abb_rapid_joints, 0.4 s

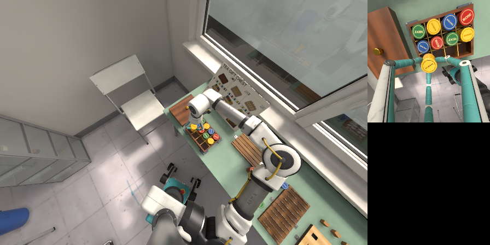R joints 133 10 -111 88 -62 78 49, 531 101 118, 0 -1 -100, -93 -37 1, 38, tips 0 -24 198, 22 13 199, -23 13 199. Torso joints 161. Base. Camera 261 25 906, 31 18 -93, 49 -87 0
MoveAbsJ [133.1,9.8,-110.5,88.3,-61.6,77.6,48.8], vmax, fine, tool0;
g_MoveTo 37.8;
Set_thumb [0.0,-24.4,198.3];
Set_index [21.8,13.1,198.7];
Set_middle [-22.5,13.0,198.7];
Set_torso [160.7];
Set_base [0.0,0.0,0.0];

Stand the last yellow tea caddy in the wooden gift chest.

MoveAbsJ [133.0,8.6,-110.5,87.8,-61.5,76.9,49.3], vmax, fine, tool0;
g_MoveTo 23.0;
Set_thumb [0.0,-7.5,193.4];
Set_index [-2.1,0.0,189.7];
Set_middle [1.4,-0.2,189.7];
Set_base [0.1,-0.1,0.0];
